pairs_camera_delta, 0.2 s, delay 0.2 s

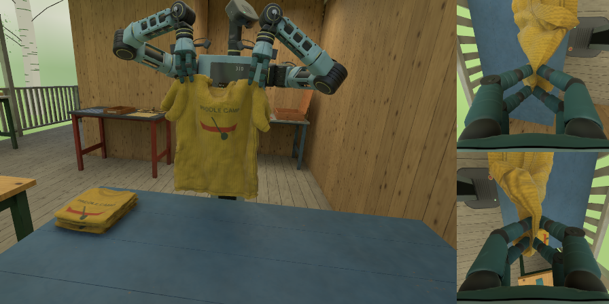R -145 -257 862, 5 100 7, -13 8 -99, 0, tips 18 -2 130, 19 11 131, -19 2 130, -19 -10 131. L 93 -236 838, -22 97 10, 8 -8 99, 0, tips 20 9 128, 19 -7 127, -19 -8 128, -19 6 127. Base. Camera 533, 6 -96 -29

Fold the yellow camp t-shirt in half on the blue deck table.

R: position x=-7 y=+7 z=-4 thumb thumb_x=+1 thumb_y=+29 thumb_z=-22 index index_x=+0 index_y=-45 index_z=-38 middle middle_x=+0 middle_y=-40 middle_z=-38 ring ring_x=+0 ring_y=+44 ring_z=-38 | L: position x=+5 y=+6 z=-5 thumb thumb_x=-1 thumb_y=-25 thumb_z=-16 index index_x=+0 index_y=+34 index_z=-27 middle middle_x=+0 middle_y=+36 middle_z=-29 ring ring_x=+0 ring_y=-34 ring_z=-28 | base forward=+0 left=+0 turn_left=+0.0
